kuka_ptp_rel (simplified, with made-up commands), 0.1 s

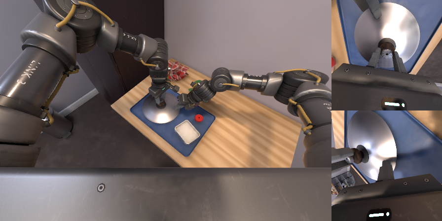R joints 72 31 -96 101 -45 -11 -37, 507 -67 30, 12 52 -85, 17 -85 -50, 0. L joints 102 -3 -127 85 -53 15 48, 529 28 78, 0 0 -100, -75 67 0, 35. Torso joints 806. Base. Head 0 58. Camera 117 0 627, 53 0 -85, 0 -100 0

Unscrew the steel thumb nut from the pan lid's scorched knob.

R: PTP_REL {A1 0.05, A2 0.06, A3 0.02, A4 0.12, A5 -0.03, A6 -0.02, A7 0.06}
L: PTP_REL {A1 0.65, A2 -0.32, A3 -0.99, A4 0.25, A5 1.15, A6 0.57, A7 -10.71}
